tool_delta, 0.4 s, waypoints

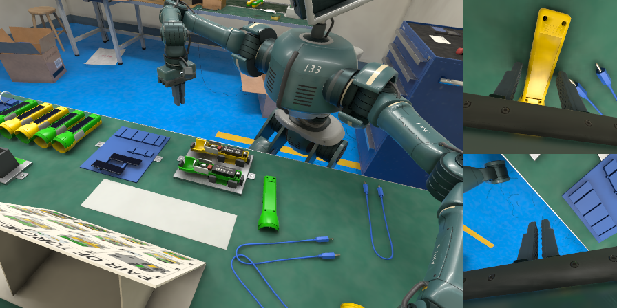R -144 442 734, 0 100 0, -71 -1 -70, 7. L 261 550 71, -1 100 -1, -96 -1 27, 53. Base. Camera 571, 4 67 74, 100 -6 0

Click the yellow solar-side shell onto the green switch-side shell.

R500500500500500500501 L500500500500500500479 B500500500
